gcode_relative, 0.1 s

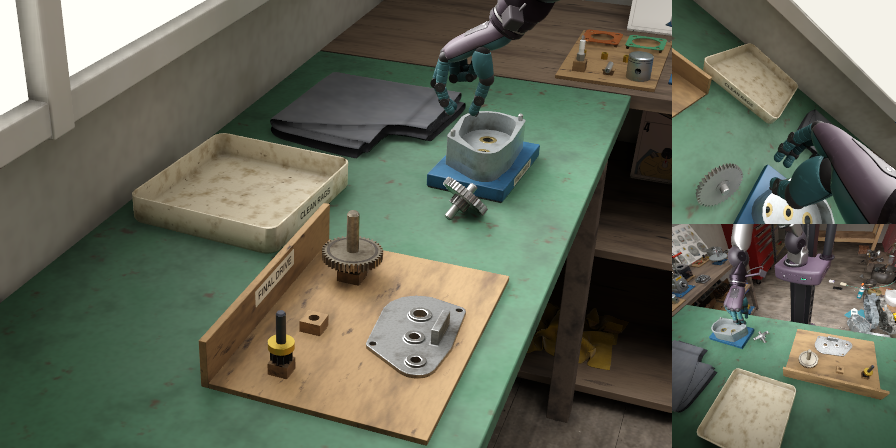R 533 -47 162, -2 0 -100, 99 16 -2, 20, tips 15 29 125, 25 64 126, 7 65 125, -10 39 63, -22 40 56. Camera -77 1358 770, 45 -76 -47, -86 -51 1

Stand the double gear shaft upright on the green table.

G91 G1 X-0.4 Y4.9 Z-4.3 A-1.5 B2.2 C2.8 S32.0
